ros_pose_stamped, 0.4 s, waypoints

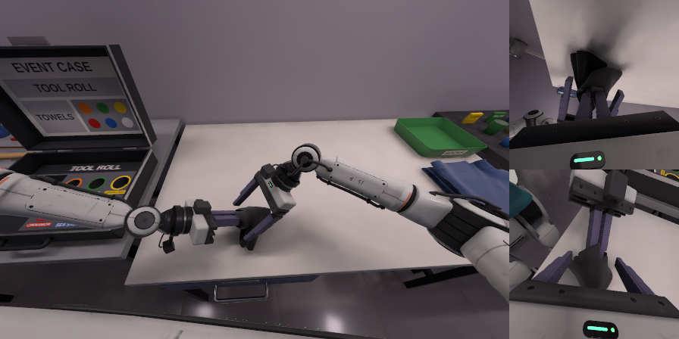R 376 60 891, -27 58 -77, 91 42 0, 105. L 379 53 893, 36 -78 -51, 74 58 -36, 8. Base. Head 5 48. Camera 149 7 1365, 67 6 -74, 9 -100 0
right_pose: {position: {x: 0.3756, y: 0.0603, z: 0.8910}, orientation: {x: -0.506, y: -0.793, z: -0.183, w: 0.287}}
right_gripper: {position: 0.1049}
left_pose: {position: {x: 0.3790, y: 0.0532, z: 0.8927}, orientation: {x: 0.301, y: 0.815, z: -0.349, w: 0.351}}
left_gripper: {position: 0.0076}
base: {forward: 0.0000, left: 0.0000, turn_left: 0.000}
head: {pan: 0.086, tilt: 0.837}

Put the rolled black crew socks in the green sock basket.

right_pose: {position: {x: 0.3792, y: 0.0529, z: 0.8843}, orientation: {x: -0.505, y: -0.793, z: -0.183, w: 0.287}}
left_pose: {position: {x: 0.3790, y: 0.0532, z: 0.8928}, orientation: {x: 0.301, y: 0.815, z: -0.349, w: 0.351}}
left_gripper: {position: 0.0088}
